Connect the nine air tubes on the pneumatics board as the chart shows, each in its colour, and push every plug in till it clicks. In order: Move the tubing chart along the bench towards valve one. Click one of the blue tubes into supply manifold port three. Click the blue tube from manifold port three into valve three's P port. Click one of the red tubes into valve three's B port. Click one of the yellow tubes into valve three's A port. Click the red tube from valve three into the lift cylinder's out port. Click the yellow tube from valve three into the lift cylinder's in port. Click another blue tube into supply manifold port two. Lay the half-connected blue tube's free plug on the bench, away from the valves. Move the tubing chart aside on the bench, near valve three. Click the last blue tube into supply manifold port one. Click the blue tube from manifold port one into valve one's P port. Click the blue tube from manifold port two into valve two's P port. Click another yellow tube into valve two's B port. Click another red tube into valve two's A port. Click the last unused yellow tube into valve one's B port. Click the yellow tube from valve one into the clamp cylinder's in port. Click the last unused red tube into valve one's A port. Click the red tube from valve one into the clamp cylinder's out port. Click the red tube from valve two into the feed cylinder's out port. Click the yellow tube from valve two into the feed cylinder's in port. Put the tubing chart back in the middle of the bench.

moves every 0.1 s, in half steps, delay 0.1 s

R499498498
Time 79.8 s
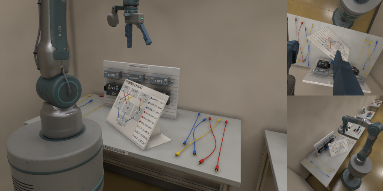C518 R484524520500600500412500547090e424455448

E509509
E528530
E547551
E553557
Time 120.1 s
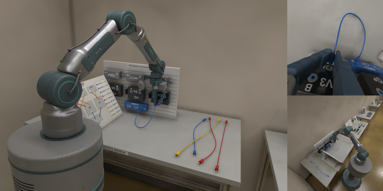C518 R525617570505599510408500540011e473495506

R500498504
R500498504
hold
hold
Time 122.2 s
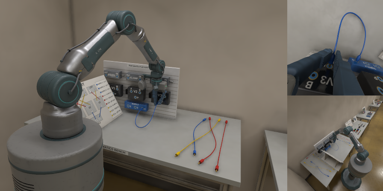C518 R525617571505599510409500541011e473495507

hold
hold
R502494504504500498500
R502490505507500497500
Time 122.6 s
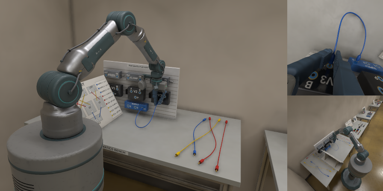C518 R525617571505599510409500541010e473495507

R503488507509500496500
R504488509509500496500
R504492509507502497500
hold
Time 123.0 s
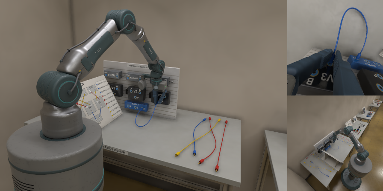C518 R526616572507599515409500541010e473494506

R502494504504500498500
hold
hold
R497498499500500500500
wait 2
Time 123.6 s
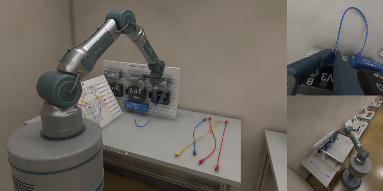C518 R526616572507599516409500541010e473494505

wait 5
R497496499500500500508
hold
hold
hold
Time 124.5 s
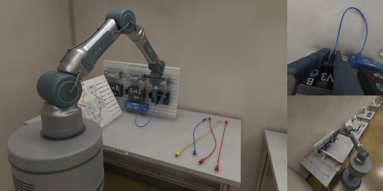C518 R526616572507599516409500541018e473494505

hold
R498504501507500497500
R500514504518500492500
R499518503522500490500
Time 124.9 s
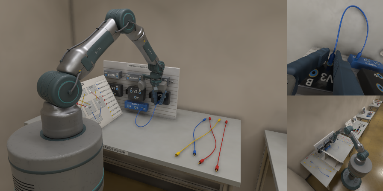C518 R526618573509597522409499541018e473493504

R500514500520500491500
R501508497512502492500
R499502498505502496500
R497500499502500499500
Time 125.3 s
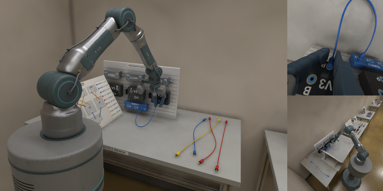C518 R526620573514594531409500542018e473492503

hold
hold
R497496499500500500482
hold
